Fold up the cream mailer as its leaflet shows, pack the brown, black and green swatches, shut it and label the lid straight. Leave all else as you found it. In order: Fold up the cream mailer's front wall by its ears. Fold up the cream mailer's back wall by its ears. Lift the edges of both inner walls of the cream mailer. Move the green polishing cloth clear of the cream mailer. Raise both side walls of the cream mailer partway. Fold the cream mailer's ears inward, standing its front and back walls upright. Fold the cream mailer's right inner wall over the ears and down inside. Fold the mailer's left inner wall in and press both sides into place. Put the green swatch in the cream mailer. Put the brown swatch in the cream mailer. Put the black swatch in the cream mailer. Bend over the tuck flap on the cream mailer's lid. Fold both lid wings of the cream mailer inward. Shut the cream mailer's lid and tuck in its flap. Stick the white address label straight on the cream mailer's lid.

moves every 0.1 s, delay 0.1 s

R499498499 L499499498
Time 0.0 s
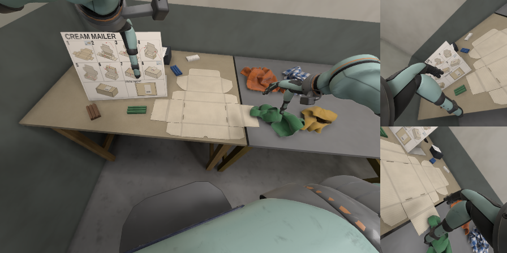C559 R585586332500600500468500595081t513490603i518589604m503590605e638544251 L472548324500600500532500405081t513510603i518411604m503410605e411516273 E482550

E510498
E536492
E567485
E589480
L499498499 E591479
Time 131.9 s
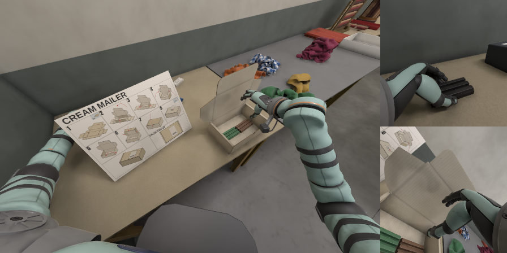C553 R558592342491590542466458584068t513499604i518579606m503580605e602605255 L385635380550574544555511418040t513490605i518438605m503437605e393592271 E510544

Lt501478496i499513497m501510497
Lt501479496i499511498m501511497
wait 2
L501493499
L500487499
L498479498t500486498i499506499m501509498
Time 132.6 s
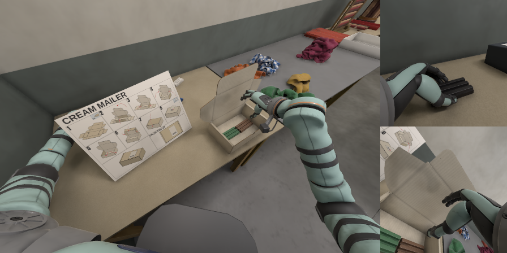C553 R558592342491590542466458584068t513499604i518579606m503580605e602605255 L385634380550574544555511418038t514489604i519440605m503436606e392591271 E510544

L497474498
L499482498
Lt500485498i499507498
L500497499t500483497i499509498m500510497
Lt501480497i499510498m500511497
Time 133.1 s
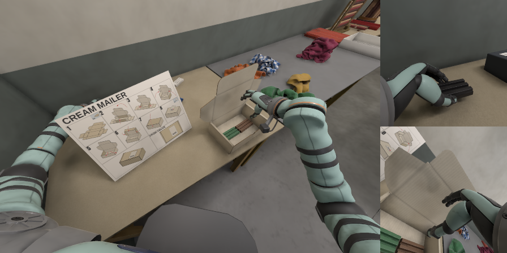C553 R559592342491590542466458584068t513499604i518579606m503580605e602605255 L384626380550574544555511418038t514489604i518440605m503436606e389588269 E510544

L500494500t501479496i499510497
L494477506
L488459511
L488450512
L490448512
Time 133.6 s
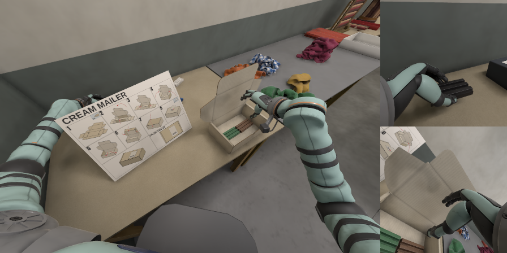C553 R559592342491590542466458584068t513499604i518579606m503580605e602605255 L380617383551574544555511418038t514489604i518440605m503436606e388583272 E510544

L492447511
L495447509
L499447507
L502446506
L506446505
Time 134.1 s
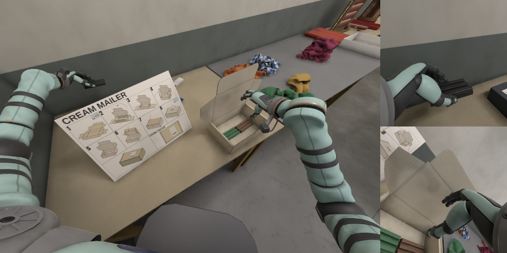C553 R559592342491590542466458584068t513499604i518579606m503580605e602605254 L376589389550574544555511418038t514489604i518440605m503436606e386569279 E510544

L509447504
L512450504
L514456503
L510471500
L505486499
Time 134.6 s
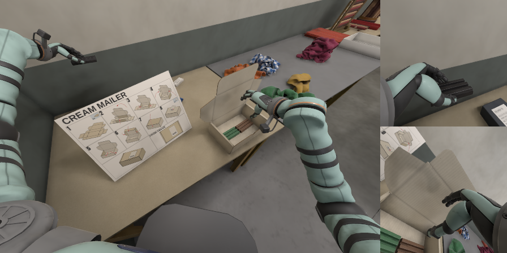C553 R559592342491590542466458584068t513499604i518579606m503580605e602605254 L381562392550574544556511418038t514489604i518440605m503436606e388556285 E510544

L502494499
hold
hold
hold
hold
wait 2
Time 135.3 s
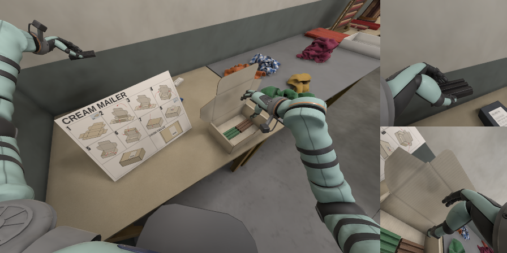C553 R559592342491590542466458584068t513499604i518579606m503580605e602605254 L382559392550574544556511418038t514489604i518440605m503436606e388555286 E510544

L502498498
hold
L501498498
hold
Lt500480496m502511496
B500498501
L501498498 B500493505
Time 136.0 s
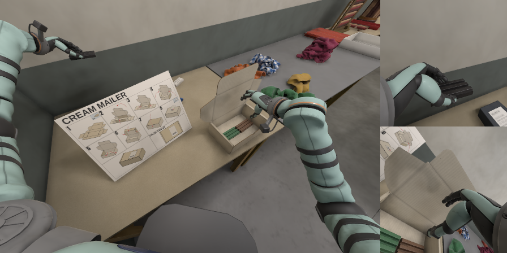C553 R559592342491590542466458584068t513499604i518579606m503580605e602605254 L382559392550574544556511418038t514489604i518440605m503436606e388555285 E510544

B500486510
B500478514
B500471519
B501464524
B501458528
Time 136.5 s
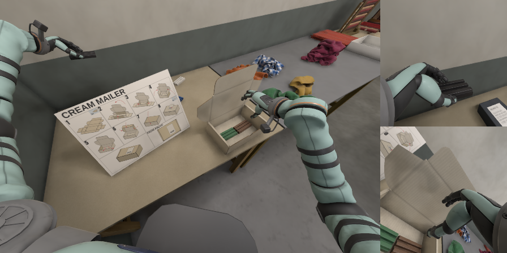C553 R559592342491590542466458584068t513499604i518579606m503580605e602605253 L383559392550574544555511418038t513489604i518441605m504436605e387555287 E510544

Lt500486498i498506499m500509498 B501453532
B502447535
B502442538
B502439541
B502436544
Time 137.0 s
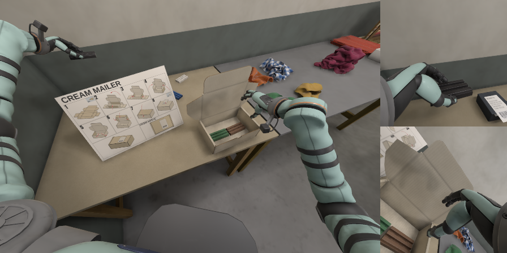C553 R559592342491590542466458584068t513499604i518579606m503580605e600605253 L383559392551574544555511418039t513489604i517440605m503436606e386555288 E510544

B503433545
B503431546
B503430547
B503430547
B503431546
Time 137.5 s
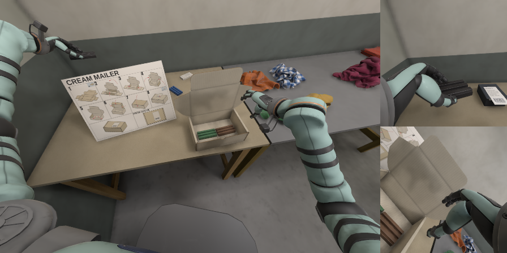C553 R559592342491590542466458584068t513499604i518579606m503580605e599605253 L382559392550574544555511418039t513489604i517440605m503436606e386555288 E510544

B502433545
B502435543
B502438541
B502443539
B502447536
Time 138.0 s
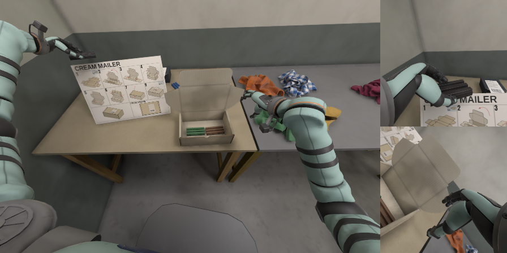C553 R558592342491590542466458584068t513499604i518579606m503580605e599605254 L382559392550574544555511418039t513489604i517440605m503436606e386555288 E510544

B502452532
B501458528
B501464524
B501471520
B500478515
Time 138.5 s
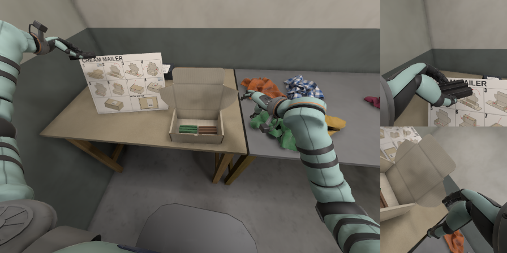C553 R558592342491590542466458584068t513499604i518579606m503580605e600605254 L382559392550574544556511418039t513489604i517440605m503436606e386555287 E510544

B500485510
B500493505
hold
hold
hold
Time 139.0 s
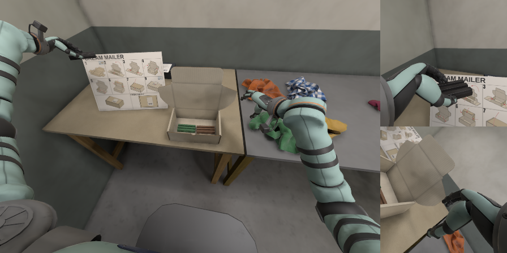C553 R558592342491590542466458584068t513499604i518579606m503580605e602605255 L382559392550574544556511418039t513489604i517440605m503436606e388555285 E510544

hold
hold
L519506489501507498500
L534517481502514496500
L538521478504516495500t499484498
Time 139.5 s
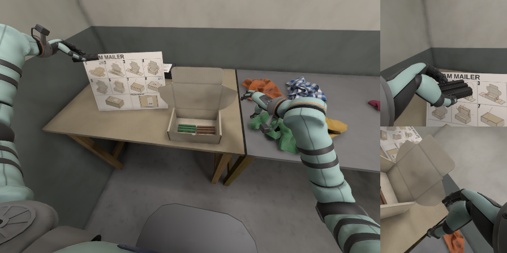C553 R558592342491590542466458584068t513499604i518579606m503580605e602605254 L388562389555573541550511414039t513489604i517440605m503436606e386557283 E510544

L538521477505517494500t499482497i500508498m501510497
L539522475505517495500t500480497i500509498m501511497
L539521475506516495500t501479497i500510498
L538521474508515496500
L538522474509514496500t501479496
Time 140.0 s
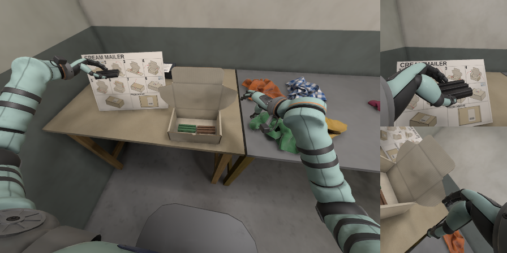C553 R559592342491590542466458584068t513499604i518579606m503580605e602605254 L409574377571564529523517404038t512489605i518441605m503436606e383572273 E510544

L538521474509513496500
L539520475509512497500
L540520476510512498500
L541520477510511499500
L543519478508509499500
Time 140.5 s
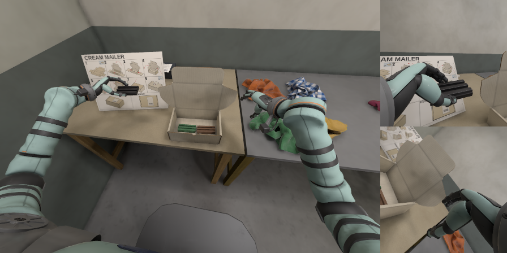C553 R559592342491590542466458584068t513499604i518579606m503580605e602605255 L431586364580556523503534406038t512489605i518441605m503436606e388590264 E510544

L544517480507508500500
L544516482506508501500
L545516484505507502500e521521498
L545516487503506502500
L546515488502505503500t502486498i499506498m501509497
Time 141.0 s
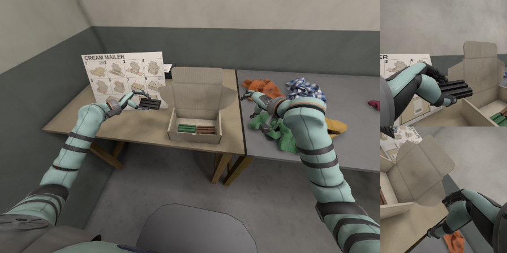C553 R558592342491590542466458584068t513499604i518579606m503580605e602606255 L456597355582555518489545411038t512489605i518441605m503436606e397604260 E510544

L546515489500504504500t502484497i499507498m501510497
L546516491498504505500t502481497i499508498m500511497
L546516492497504506500t501479496i499510498e520508513
L546516493495504507500e524508515
L545517493493504507500e525506517
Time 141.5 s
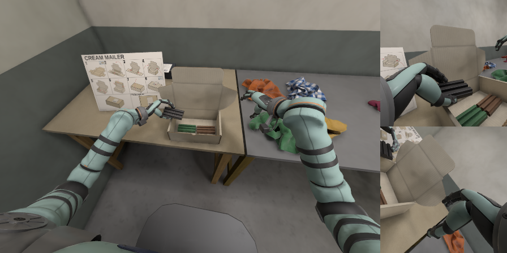C553 R558592342491590542466458584068t513499604i518579606m503580605e602606255 L481607351577563510478541411038t514489605i517441605m503436605e407610263 E510544

L545518494493504508500m501511497e526505519
L545519495492504509500e529503521
L544519495490503509500
L544520495489503509500
L541521495489504509500
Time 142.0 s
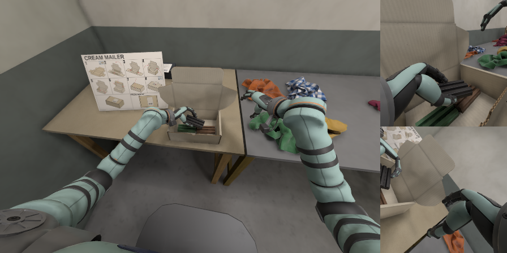C553 R558592342491590542466458584068t513499604i518579606m503580605e602605255 L506619348567574493467521408038t514489604i517441605m503436606e422612274 E510544

L524517497493503506500
L507513498
L500510498t500482497i500508498m501510497
L498509499t500489499i500504499m501507498
Lt500496500i500502500m500502500
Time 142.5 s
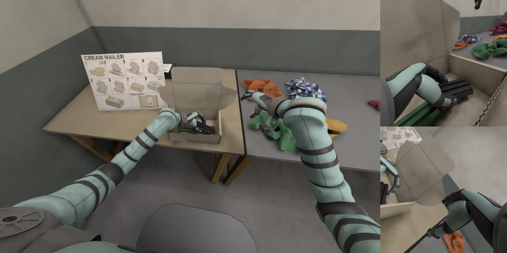C553 R558592342491590542466458584068t513499604i518579606m503580605e602606255 L515628347561578484462511408038t514489604i517440605m503436606e431612279 E510544

Lt500501500i499500500m500499500
L500499499t500501500i500499500
Lt500501500i500497500m500499500
Lt500502500i500496500m500498500
Lt500505499i500491500m500494499
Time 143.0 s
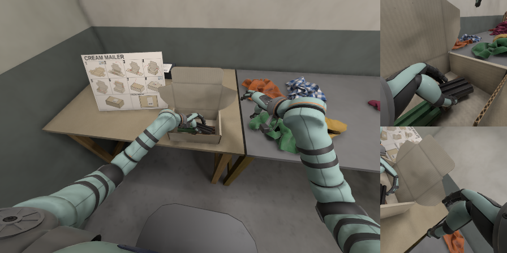C553 R558592342491590542466458584068t513499604i518579606m503580605e602606255 L515629347561578484462511408042t514491605i517439605m503434606e431612278 E510544

Lt500506500i500484500m500491499
Lt499503500i500484499m501494499
Li500489499
Li500499500
Lt500499500i500504500
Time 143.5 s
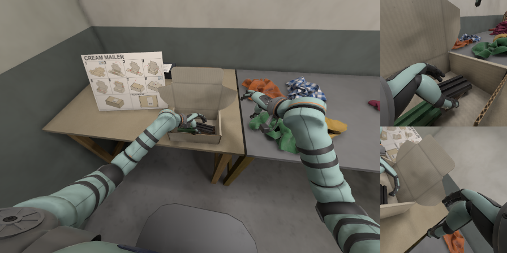C553 R558592342491590542466458584068t513499604i518579606m503580605e602605254 L515629347561578484462511408060t513496604i518422605m503426605e431612278 E510544

hold
Li500502500
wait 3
L499498500
hold
L499499500
hold
hold
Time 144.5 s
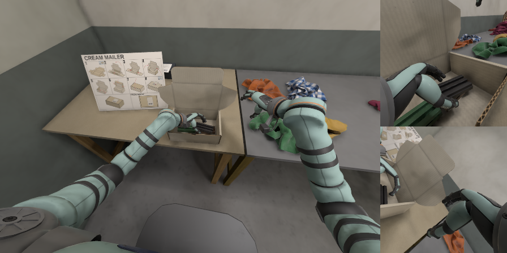C553 R558592342491590542466458584068t513499604i518579606m503580605e602605255 L515629347561578484462511408057t513495604i517426605m504426605e431612278 E510544

R502488515499511507500t500504500i500498500m500497500 L499486499
R503478531499522514500t500509500i500493500m500491500 L498473499501499500500
R494477535498525516500t500513500i500489500m500488500 L493463503508497501500
R483479533498526516500t500512500i500489500m500488500 L489456506516496502500t500497500i500504500m500503500e495498502
R473483529497528512500t500504500i500490500m500495500 L488452506521494503500t500495500i500506500m500505500e498500499
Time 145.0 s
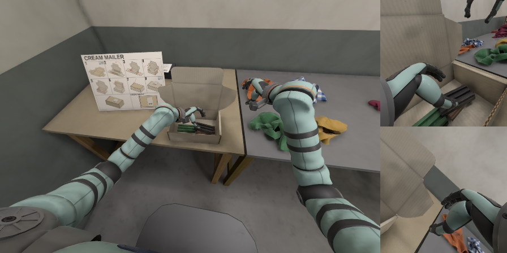C553 R557584355486590542502458591049t513509604i518571606m503570605e592604264 L513617348560580493465518408057t513495604i517426605m504426605e429610280 E510544

R468489524497527508500t500503500i500495500m500495500e454484532 L489452504522492504500t500495500i500506500e501501499
R478493513499518504500t500503500i500497500e477486519 L492452502523490504500t500498500i500502500m500501500
R492496503t500499500m500499500 L495452501524488504500t500492500i500505500m500502500
Rt500506499i500494499m500498499 L498451501524487504500t500498500i500502500m500501500
Rt500502500i500499500m500499500 L500452501523485503500t500491499i500506500m500504500
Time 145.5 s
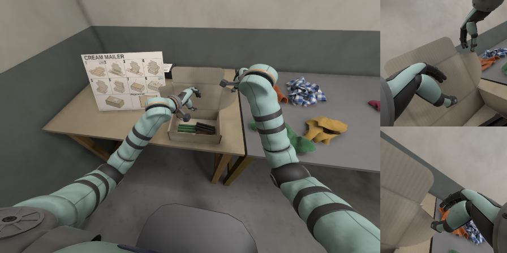C553 R547581363490590543534463586038t513513604i518563606m504564605e575598277 L508591352550578538478554419044t513488605i517433605m504431605e432612279 E510544

Rt500505500i500497500m500498500 L499453503522485503500t500502500i500499500m500501500
Rt500499500i500502500m500500501 L497453506521485502500
Rt500499500i500502500 L496454510521485502500e519493511
Rm500501500 L496456513521485502500e514489515
L496459519521486501500
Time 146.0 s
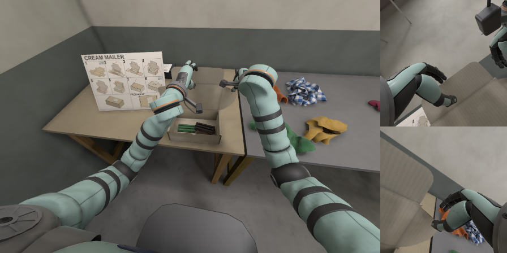C553 R547581364490590543534462586034t513516604i518562605m504563606e574598277 L505564358529556578495582443044t513489604i517433605m504432605e443611283 E510544

L495464525522487501500
L497478531523489502500
L501492534522492503500e498490511
L502499523515496503500
L501499509507498502500
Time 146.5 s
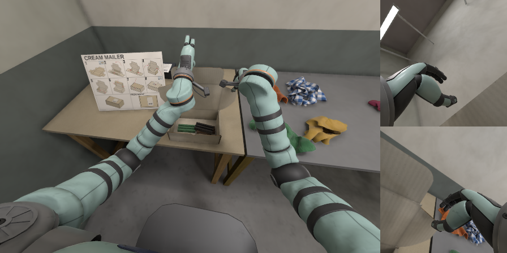C553 R547581363490590543534462586035t513515604i518563605m504563605e574598277 L503551374510521597499598479044t513489604i517433605m504432605e446605290 E510544

R500498498 L500499502503499501500
hold
hold
hold
hold
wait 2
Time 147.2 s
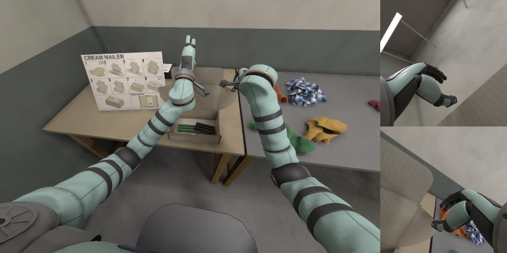C553 R547581363490590543534462586035t513515604i518563605m504563605e574599277 L503552375509517598498598483044t513489604i517433605m504432605e446604291 E510544

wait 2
R500498499 L500506500
L500512498500499500500
L499510487500498500500
L498507477
L497510473t500506500
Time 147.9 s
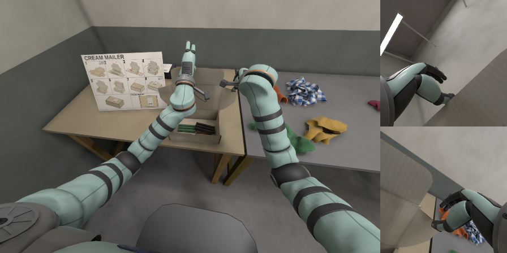C553 R547581364490590543534462586035t513515604i518563605m504563605e574598277 L503555372507517598498598483037t512482604i517433605m504432605e446607288 E510544

L497514474t500510500
L498522477t500515500e491515480
L498530481t500520501e489515478
L499535488t501525501e490514478
L499530493500500500500t501519499
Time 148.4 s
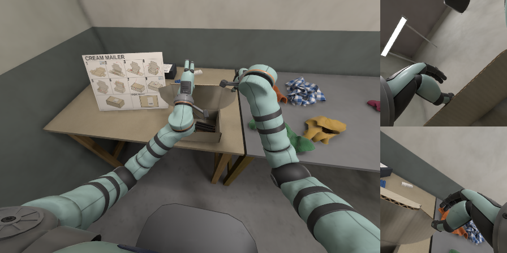C553 R547581364490590543534463586035t513515604i518563605m504563605e575598278 L502565359507518598498598482041t512485604i517433605m504432605e443615278 E510544

R499497498 L499521498494500500500t501512499
L500513503486500501500
L501511507483500502500t500507499e505497506
L501514510482500502500e502493513
L501516513481500502500t500510500e505493512
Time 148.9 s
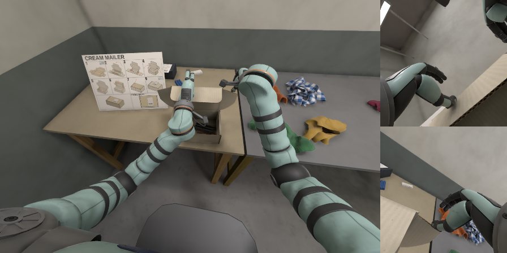C553 R547580364490590543534462586035t513515604i518563605m504563605e574599278 L502575360507538592497593462042t513487603i517433605m504432605e443617275 E510544

L499512510481500501500t500510501i500502500m500502500e507494511
L489495494483499498500t499504502i500504500m500505500e504494509
L477476479484498496500t499499501m500504500e500493510
L464474477485497495500e496494508
L453482484485497495500e498499502
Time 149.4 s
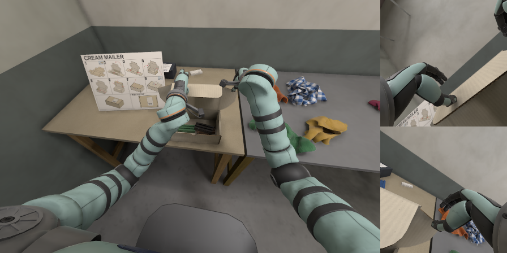C553 R547581363490590543534463586035t513515604i518563605m504563605e574598277 L495574356508565575501575434038t513487604i517436605m504436605e445613279 E510544

L448492494485497495500t500493499i500505500m500503500e495499501
L449498503485497494500t501486498i500509499m500505499e493497505
L460502521485496494500t501486497i500509498m500505499e499491513
L473507536485496495500t499504501i500496501m500498501e503485520
L487515538486497495500m500496501
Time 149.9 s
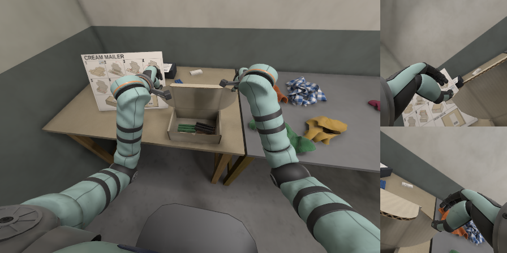C553 R547580363490590543534462586035t513515604i518563605m504563605e574598277 L471573359513583554513553416018t514474603i517445604m504441604e443611282 E510544

L496520532488497495500
L499514520492498497500
L500506508496499499500
hold
L501499500
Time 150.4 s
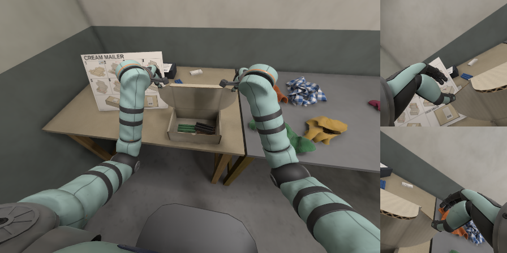C553 R547580363490590543534462586035t513515604i518563605m504563605e574598277 L468581371517590540518537409035t512484605i517437606m504437605e445606288 E510544

hold
hold
R501510497t500503500i500497500m500497500e509503496 L500510496t501496500i500504500m500503500
R501521495500499500500t500504500m500499500e513507490 L500520494500501500500t501494499i500504499m500501500
R501520496t501514497i499491498m500495499e509508490 L500520495t501484497i500511498m500505499
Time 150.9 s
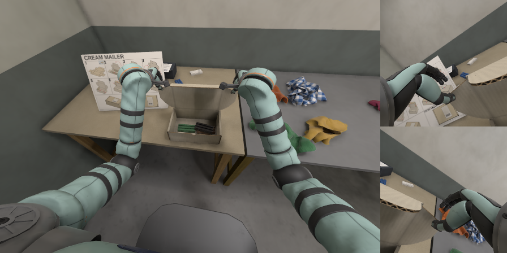C553 R547584363490590543534463586033t513517604i518562605m504562605e576599276 L468584370517590540518537409031t513482605i517439606m504438605e444607287 E510544

R500514498t500503500i500496500m500496500e505505494 L500515498t500496500i500505500m500504500
R500508499t500502500i500496500m500495500 L500508499t500498500i500503500m500505500
Rt499500502i500498501m500496501 Lt500501501i500503500m500504500
Ri500496500m500495500 Lt500498500i500504500m500505500
Rt500503500i500495500m500495500 Lm500505500
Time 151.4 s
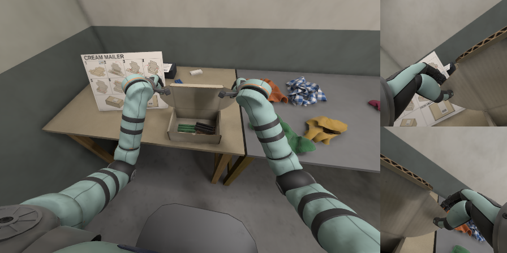C553 R547590362489590543533463587020t513523605i518555605m504556605e579602272 L468590370517590540518537409017t513475604i517447605m504444605e441611283 E510544

Rt500506500i500495500m500495500 Lt500497500i500504500m500505500
Ri500495500m500495500 Lt500497500i500504500m500505500
Rt500505500i500495500m500495500 Li500504500m500505500
R500499499500502501500t500505500i500495500m500495500 L500499499500498499500t500497500i500504500m500505500
R500500497498512509500t500505500i500495500m500495500e490501502 L499500497497489491500t500497500i500505500m500505500e508500500
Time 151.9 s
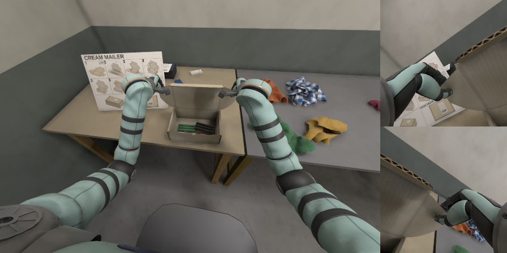C553 R547590362489590543534463586006t513529605i518548605m504548605e579602272 L468590370517590540518537409007t513471604i517453605m504452605e441611283 E510544

R501501495497522518500i500495500e486499504 L498501495493479482500t500497500i500505500m500505500e511498502
R499502492496525522500t501512495i499493496m500495497e486498505 L499502492491474479500t500493498i500505498m500503498e513497504
R498502490495525522500t503524488i499486492m500491494e484498505 L500502489490474480500t502481492i499511494m500507496e515497504
R496502488495522520500t506531482i498482489m501487492e484499503 L502502487491478482500t505471484i499516490m500511493e516498502
R493501486496518517500i500484491e485501501 L504501485493482485500t506471484m500513493e515500498
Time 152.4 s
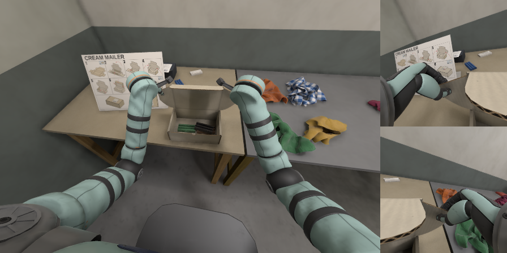C553 R546591359476587543574488566000t510533604i515542604m503548605e571602274 L468591366531587538562512422000t511468604i517459604m503452606e448610284 E510544

R490501484499513514500t508528484m500486493e488504497 L507501482496488487500i499515491m501514492e512504494
R485501484501508512500i499483491e491507494 L510501480499492488500e509506490
R481502484502504510500t508526486m498485493e490508492 L514501480500495489500i499516491m504512494e506507490
R479502485502502509500e488509491 L517501481500498491500i498518490m503510496e502506490
R478503488503501507500t507528484i499482490m502490495 L518502483502499492500m502506498e496506491
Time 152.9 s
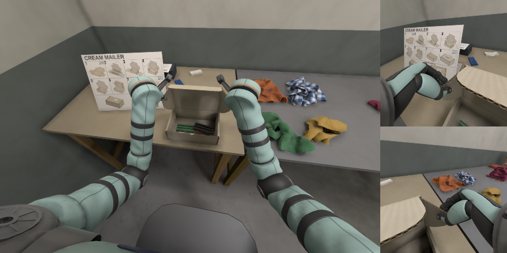C553 R540592351464580548586508551000t512534604i517543605m503545604e565605271 L473592357543580541576493435000t514467603i518457604m504458602e453613280 E510544

R480504491504500505500 L518502486503500493500e490506492
R486503494503499504500i499480489m500493497 L514502491502501496500e490503496
R491502497 L510501495e492501500
R494501499501498502500 L508501498t498473485
Rt500528485m500492496
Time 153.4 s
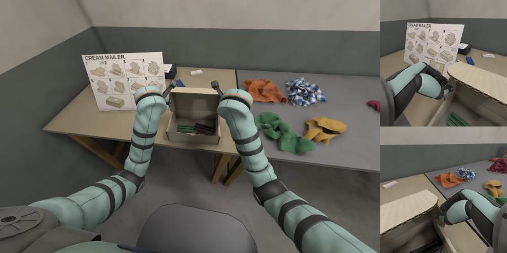C553 R534593347461575553587510549000t517534604i517547605m504544604e562608268 L478593352546576546578490438000t518467603i517453606m505457604e450615277 E510544

hold
hold
hold
Lt496473486
hold
Rt499527485
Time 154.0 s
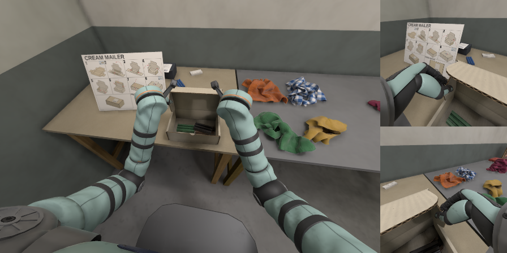C553 R534593347461575554587510548000t516534604i517547606m504544604e562609268 L478593352546576546578490438000t518467603i517453606m505457604e450615277 E510544

hold
hold
hold
Rt498527485 Lt495473486
R494501498500497502500t497526486i499478489m500493496 L505501497501504498500t494475486m499506497
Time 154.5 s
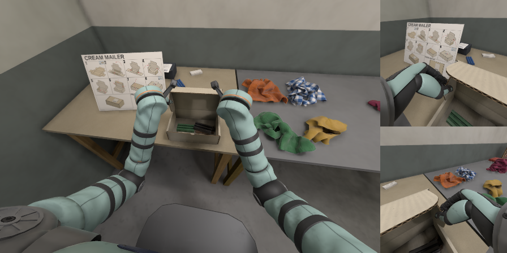C553 R534593347461575554587510548000t516534604i517547606m504545604e562609267 L478593352546576546578490438000t517467603i517453606m505456604e450615277 E510544

R490505492501499505500t497523488i499480490m500494497 L505506490505508497500t493477489i499521490m499505498e473505491
R486511485504500507500t496522489i500481491 L505512484508511497500t493479489i499520490e456508483
R486517482507497506500t496520490i499481491m501495497 L504518480508510496500t493481490m500504498e455509475
R490521482509494504500t495519491i499481492m501495498 L504522480508508495500t493482491i499521491e457508470
R494525483510492501500i500480491 L504526481509508495500t493483492i499521491e457504468
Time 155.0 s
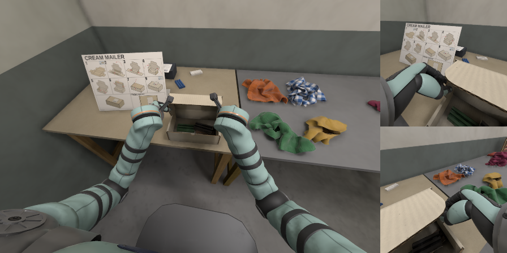C553 R532598341459568561588511547002t515534604i516550606m504546605e564614261 L478599346552568552573497431002t515467603i518450606m503456604e436618270 E510544

R496528484510490499500t495518492 L503529483509508497500i498520491m501503498e457501468
R498529486510490498500i500479491 L501529487508507498500t494483492e463497472
R498525490509491497500t496513495i498485495m500497499 L500527491506506499500t496487495i499515495m500503499e471495477
R497516495504492498500t499505499i499495499m500499500 L503516495t498496498i496506498m499500500e483495489
Rt500501500i499500500m500501500 Lt500499500i496500500m499498501
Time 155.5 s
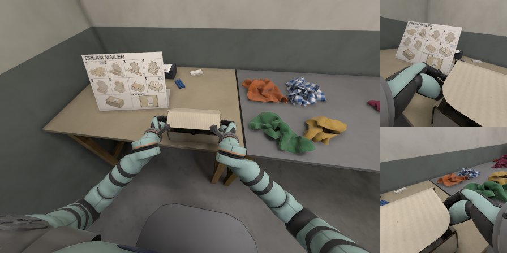C553 R532611335456558569583497555004t514532604i518551607m504545605e583618249 L476612340556558559569506428004t514469604i520449607m504456604e418619253 E510544

Rt501500499i500501500m500502500 Lt500500499i499499500m500498501
Rt500500499i499502500m500503500 Lt500501500i499498500m500497501
R498499500500498500500t500499499i500502499m500503500 L501500499500502500500t500501499i499498499m500496500
Rt499494500i500505499m500507500 Lt500506500i499494499m500492500
Rt499488500i500510498m500512500 Lt499513500i500489498m500487500
